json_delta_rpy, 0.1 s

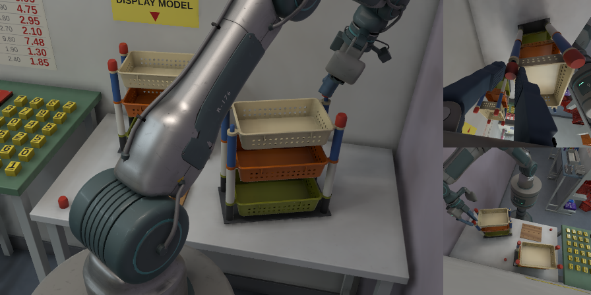R 663 -108 308, -2 34 -94, -100 -8 0, 23. Base. Camera -328 -318 849, 73 35 -59, 45 -90 1

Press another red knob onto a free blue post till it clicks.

{"arm": {"position": {"x": -0.2, "y": 0.1, "z": -5.0}, "grip": 0.15}}
